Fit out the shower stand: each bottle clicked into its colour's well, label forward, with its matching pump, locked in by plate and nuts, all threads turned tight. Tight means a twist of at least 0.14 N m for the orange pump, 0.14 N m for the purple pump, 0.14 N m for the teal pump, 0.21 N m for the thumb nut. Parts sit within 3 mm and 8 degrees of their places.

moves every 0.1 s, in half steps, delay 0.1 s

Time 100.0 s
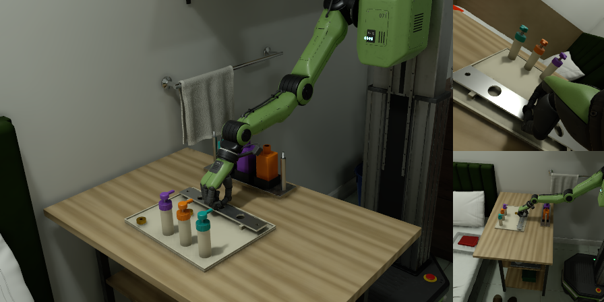C523 R488685570504600496425500433000t517534607i519553608m506544574r490541566e554622640

Rt500503500
Rt500504500
Rt500505500
Rt500505500
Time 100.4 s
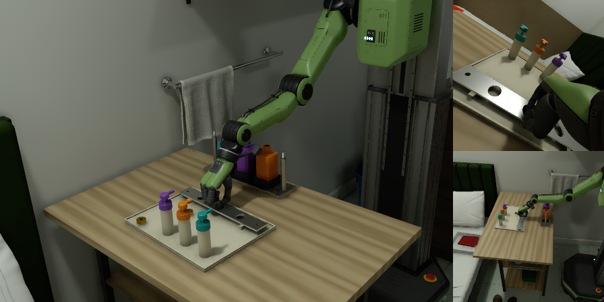C523 R488685570504600496425500433000t517538607i519552608m506544574r490541566e554622640

Rt501504497i501495497m500500499r500500499
Rt501501498i501496498m500500497r500500497
R500496500
R500492500t500502499m500500497r500500497
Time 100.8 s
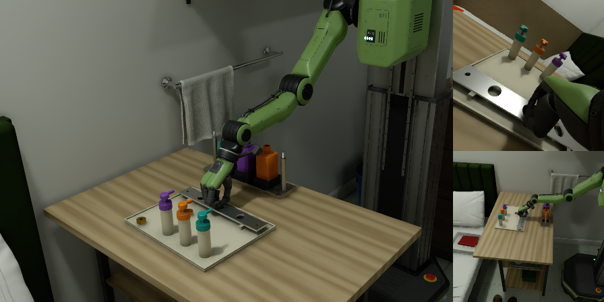C523 R488685570504600496425500433000t518540606i519551608m506544572r490541564e554622640

R500486500m500500497r500500497
R502482499m500500497r500501498
R502476499
R500468500t500502499r500500499
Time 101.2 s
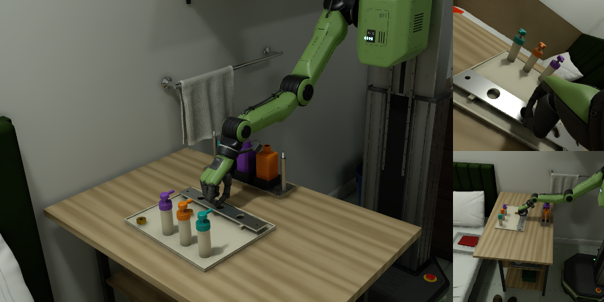C523 R488682570504600496425500433000t517540606i520551608m506544569r490541561e555622640

R500464500
R500464500i500498499
R500472500
R500478500
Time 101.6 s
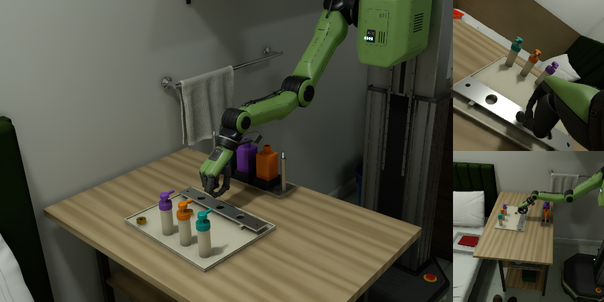C523 R488675570504600496425500433000t517540606i519551608m506544568r490541560e555623641

R500486500t500501499
hold
Ri501499499
hold
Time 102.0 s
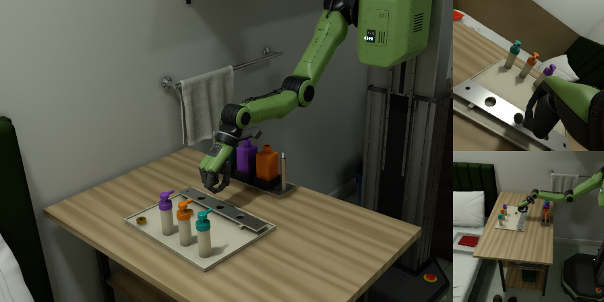C523 R488673570504600496425500433000t517539606i519551608m506544568r490541560e555623641

hold
R500502500t500499500i499501500r500500501
R500506500t500490502i498512501m500500502r500500503
R500508500t498480502i497523501m500500505r500499505
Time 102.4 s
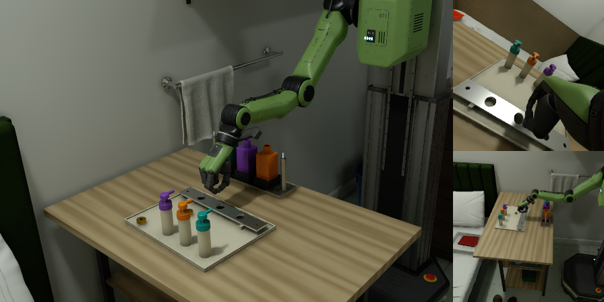C523 R488673570504600496425500433000t517539606i519552608m506544568r490541561e555623641

R500510500t498480501i497525499m500500502r500499505
R500512500t499486500m500500504
R500514500t500493499i499507499
R500516500t500497499
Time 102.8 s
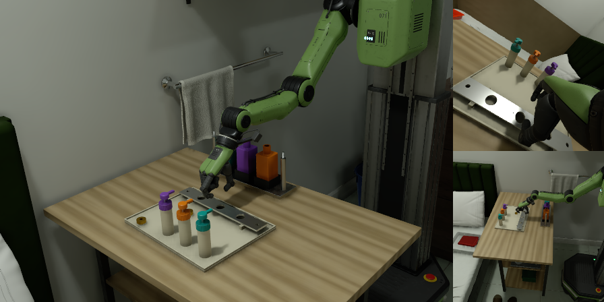C523 R488675570504600496425500433028t516517608i516578607m506543573r490540566e555623641

R500516500
R502520499
R502520499
R502520499
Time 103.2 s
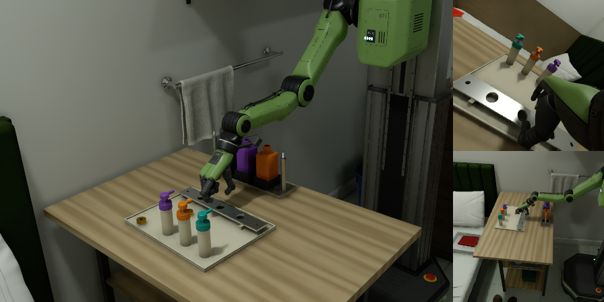C523 R489679570504600496425500433031t516516607i516579608m506544574r490540566e555623641

R500518500
R500516500
R500514500
R500512500
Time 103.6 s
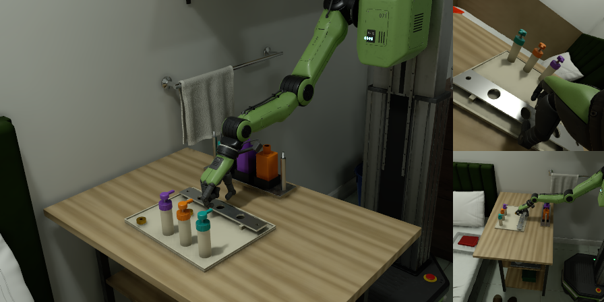C523 R489683570504600496425500433031t516516607i516579608m506544574r490540566e555622640

R501510502
R501508502
R500508500
R500508500
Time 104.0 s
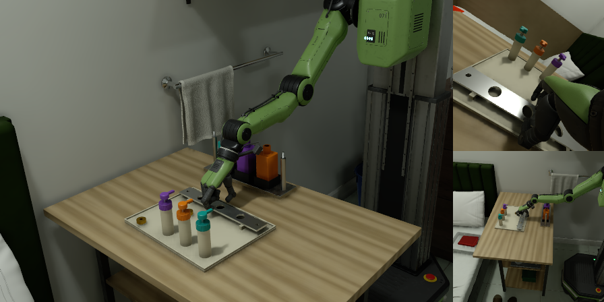C523 R489685570504600496425500433031t516516607i516579608m506544574r490540566e554622640

R500506500
hold
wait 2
Rt501505500i500495500
hold
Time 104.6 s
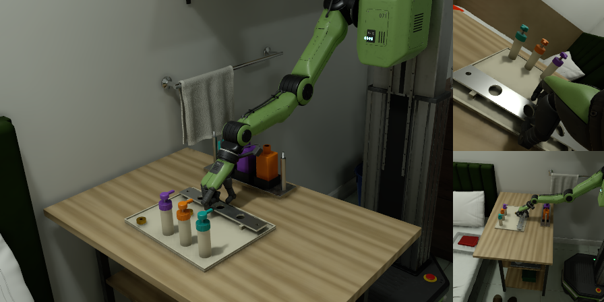C523 R489686570504600496425500433031t516516607i516579608m506544574r490540566e554622640

Ri501495500
Rt501503500i501495500
Rt500498500i501495500
Rt500502499i500496499m500500499r500500499
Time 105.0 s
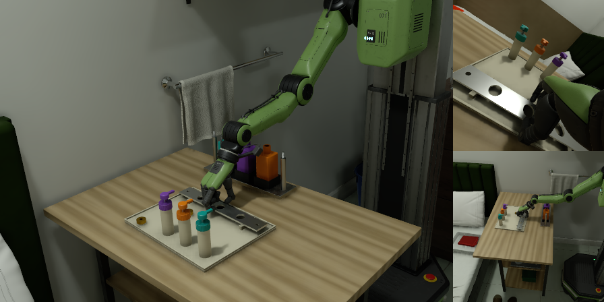C523 R489686570504600496425500433024t517520607i517573608m506544574r490540566e554622640

Rt500511496i501490495m500500497r500500497
Rt501520494i503485493
Rt501521493i503482492m500500497r500500497
Ri503481491m500500497r500500497
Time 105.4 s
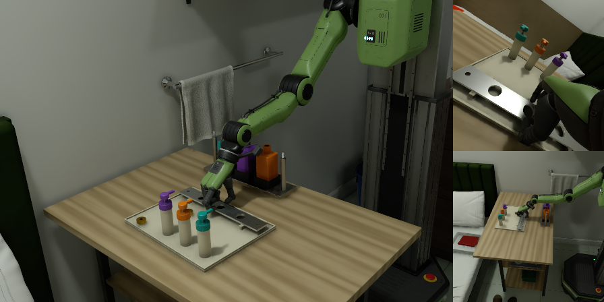C523 R489686570504600496425500433024t517519607i517573608m506544572r490540564e554622640

Rm500500497
Rt502521492m500500497r500500497
Rm500500497r500501497
R500498500
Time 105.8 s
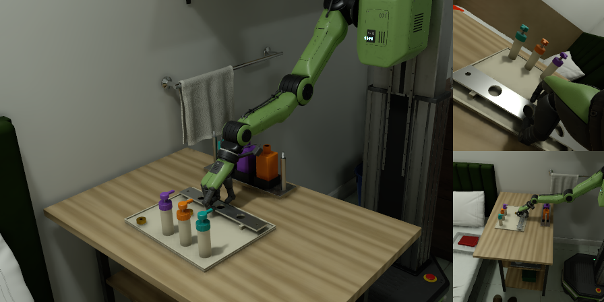C523 R489686570504600496425500433024t517520607i516573608m506544568r490540560e554622640

R500492500m500500497r500501497
R500486500
R497478499m500500497r500501498
R500474500
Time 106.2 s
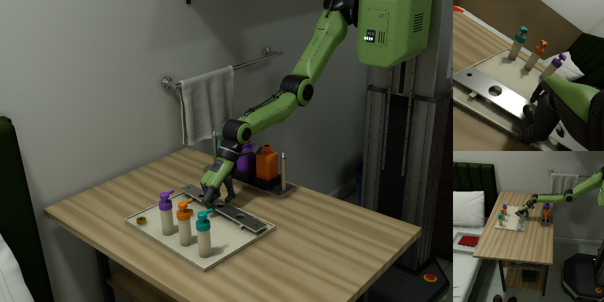C523 R489684570504600496425500433024t517520608i516573608m506544565r490541557e554622640

R500464500
R500462500m500501499r500501499
R500462500
R500470500
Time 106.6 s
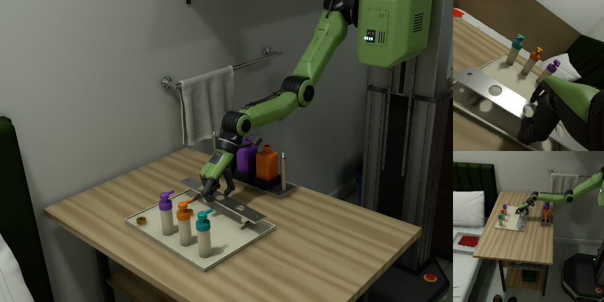C523 R489677570504600496425500433024t517520608i516573608m506544563r490542556e555623641

R500478500
R500486500
hold
hold
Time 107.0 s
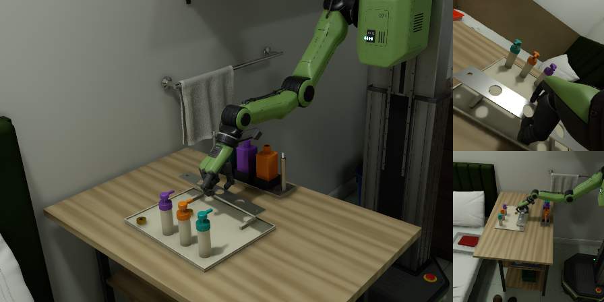C523 R489673570504600496425500433024t517520608i516573608m506545563r490543555e555623641

hold
R502486499
R505476502
R517468515499502498500
R529466529500504496500
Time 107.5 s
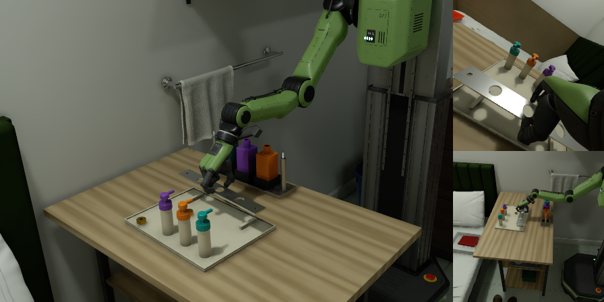C523 R489671570504600496426500433024t517520608i516573608m506545563r490543555e556624641

R543458543500504494500
R551450553500504496500
R557448557
R558448559
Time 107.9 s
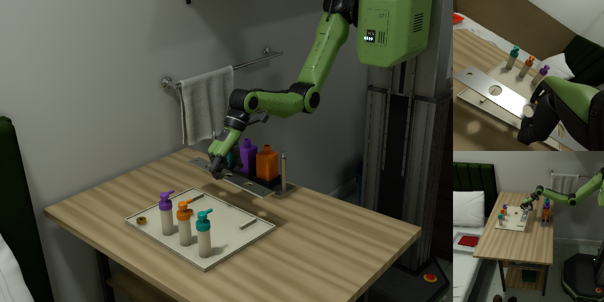C523 R497663578506600495424502435024t517520608i516573608m506545563r490543555e562632647

R560450558
R560450558t500521491i504480491
R560450558
R561450560499502498500
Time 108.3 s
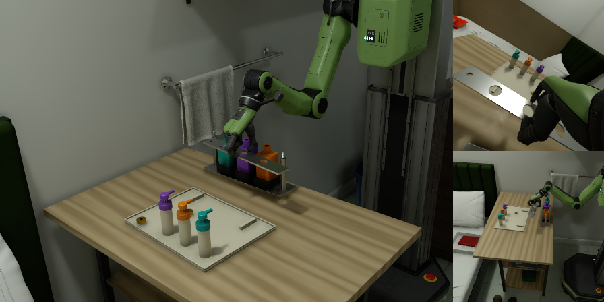C523 R509652590507600495424502435024t517520608i516573608m506545563r490543555e570639653

R561452560
R559452561500500500500
R559450561500498504500
R558450559497498508500
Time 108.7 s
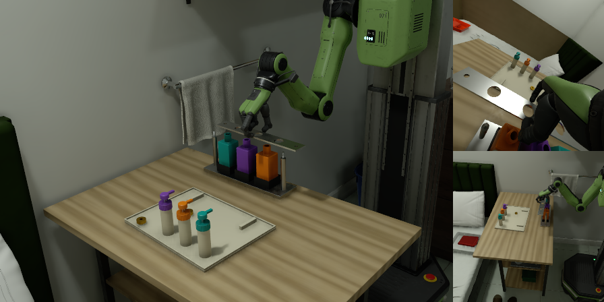C523 R521642602506600494423501436024t517520607i518573608m506545563r490543555e575643658

R555452556496496510500
R551454551496494512500
R540464540496494512500
R526474526497496508500
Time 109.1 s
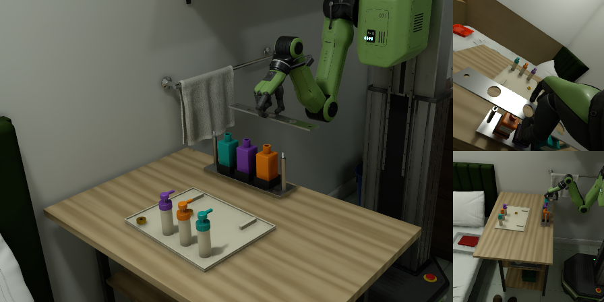C523 R532632614499600491425493434024t517520607i518573608m506545563r490543555e580645662

R513488512
hold
R500500500
R500498500
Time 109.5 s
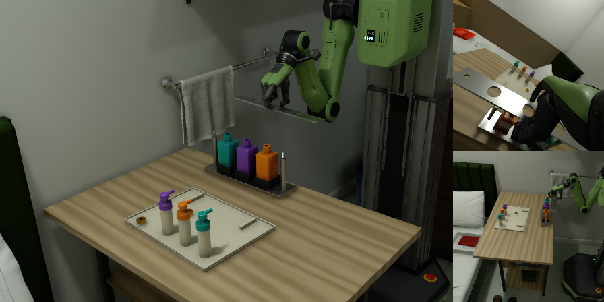C523 R535629617495599489426489433024t517520607i518573608m506545563r490543555e582646664

R500498500
R500508500e500510500
R500526500e500528500
R500542500e501542502
R500546500e503546501
